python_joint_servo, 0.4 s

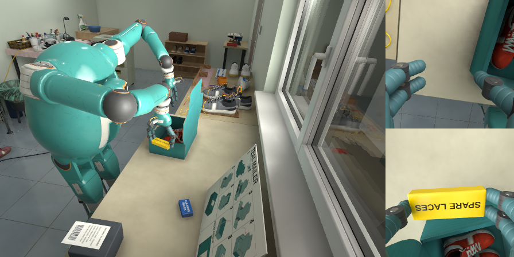R joints 91 37 -83 109 86 -80 -71, 364 -20 899, 0 -1 -100, -95 30 0, 84, tips 0 -53 145, 12 48 147, -12 48 147. L joints 94 111 -110 139 -106 56 -31, 299 390 916, 20 3 -98, 14 -99 0, 58, tips 0 38 145, 12 -37 146, -12 -38 146. Torso joints 485. Base. Camera 649 -860 1476, -15 86 -49, 98 21 6
right.servo_j([1.595, 0.640, -1.457, 1.904, 1.505, -1.390, -1.241])
right.gripper.move(0.084)
right.move_thumb(0.000, -0.053, 0.145)
right.move_index(0.012, 0.048, 0.147)
right.move_middle(-0.012, 0.048, 0.147)
left.servo_j([1.645, 1.934, -1.914, 2.421, -1.850, 0.983, -0.544])
left.gripper.move(0.058)
left.move_thumb(0.000, 0.038, 0.145)
left.move_index(0.012, -0.037, 0.146)
left.move_middle(-0.012, -0.038, 0.146)
torso.move(0.485)
base.move(0.000, 0.000, 0.000)

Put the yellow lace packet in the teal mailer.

right.servo_j([1.655, 0.347, -1.456, 1.630, 1.526, -1.394, -1.442])
right.gripper.move(0.070)
right.move_thumb(0.000, -0.043, 0.145)
right.move_index(0.012, 0.039, 0.146)
right.move_middle(-0.012, 0.040, 0.147)
left.servo_j([1.646, 1.935, -1.914, 2.421, -1.850, 0.982, -0.545])
left.move_index(0.012, -0.037, 0.147)
left.move_middle(-0.012, -0.037, 0.146)
